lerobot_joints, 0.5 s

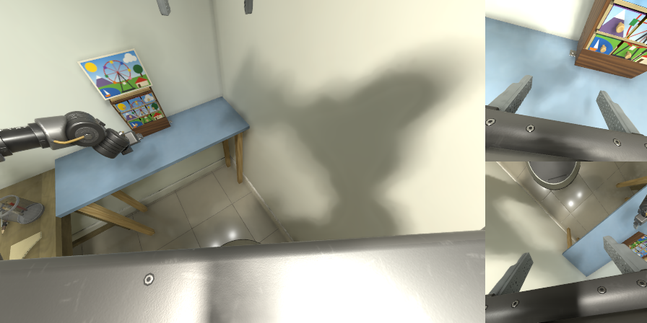R joints 163 -13 -136 75 -28 83 -163, 441 31 570, 0 0 -100, 0 100 0, 110. L joints 86 56 -112 104 -50 -52 -22, 603 467 98, 63 36 -69, 50 -87 1, 100. Torso joints 703. Base. Camera 120 -3 638, 55 -3 -84, -6 -100 0
{"right_j1.pos": 162.5, "right_j2.pos": -12.6, "right_j3.pos": -136.4, "right_j4.pos": 74.8, "right_j5.pos": -28.4, "right_j6.pos": 83.2, "right_j7.pos": -163.4, "right_grip.pos": 100, "left_j1.pos": 86.4, "left_j2.pos": 55.7, "left_j3.pos": -112.1, "left_j4.pos": 103.6, "left_j5.pos": -49.6, "left_j6.pos": -52.1, "left_j7.pos": -22.1, "left_grip.pos": 91, "t1.pos": 702.5, "forward.pos": 0.0, "left.pos": 0.0, "turn_left.pos": 0.0}

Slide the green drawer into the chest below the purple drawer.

{"right_j1.pos": 162.5, "right_j2.pos": -12.6, "right_j3.pos": -136.4, "right_j4.pos": 74.8, "right_j5.pos": -28.4, "right_j6.pos": 83.2, "right_j7.pos": -163.3, "right_grip.pos": 100, "left_j1.pos": 86.3, "left_j2.pos": 56.5, "left_j3.pos": -112.2, "left_j4.pos": 104.6, "left_j5.pos": -49.8, "left_j6.pos": -52.5, "left_j7.pos": -21.9, "left_grip.pos": 91, "t1.pos": 702.5, "forward.pos": 0.1, "left.pos": 0.0, "turn_left.pos": 0.0}
